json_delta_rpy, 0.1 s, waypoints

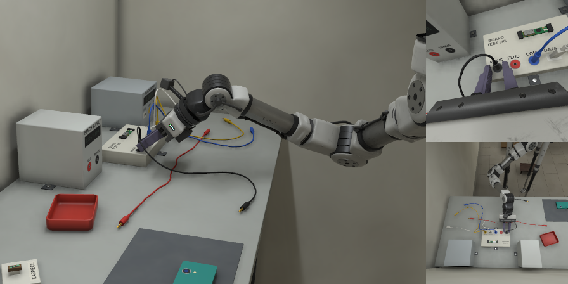R 871 -54 53, 74 12 -66, 17 -99 1, 22. Camera 303 1064 524, 31 -89 -34, -93 -35 6

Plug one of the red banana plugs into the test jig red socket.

{"arm": {"position": {"x": -11.2, "y": -3.0, "z": 9.1}, "rotation": {"roll": -0.1, "pitch": 0.4, "yaw": 0.0}}}
